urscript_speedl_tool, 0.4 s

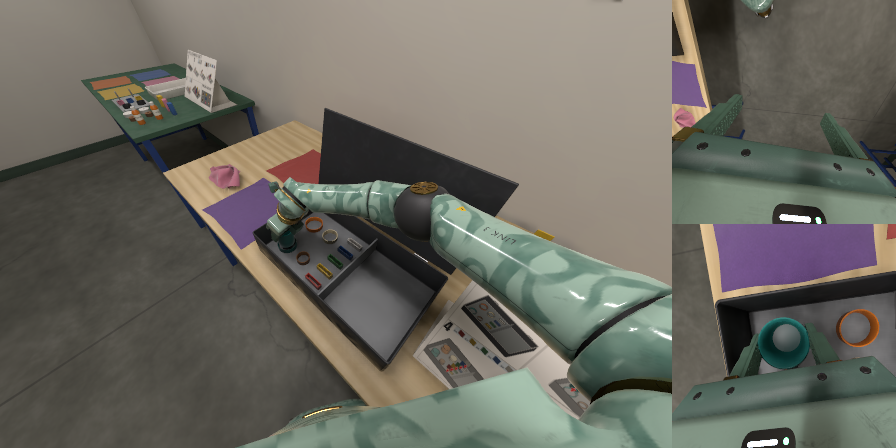R -163 534 449, -32 91 27, 63 -1 77, 58. L -612 40 22, 0 100 0, -77 0 -64, 110. Base. Head -12 48. Camera 609, 0 74 67, 100 0 0

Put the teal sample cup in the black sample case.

speedl(in_tool([-0.010, 0.001, 0.020, 0.00, 0.00, 0.00]), a=5) # right
rq_move(135) # right
speedl(in_tool([0.000, 0.000, 0.000, 0.00, 0.00, 0.00]), a=5) # left
rq_move(0) # left
set_base([0.000, 0.000, 0.000])
set_head([0.00, 0.00])
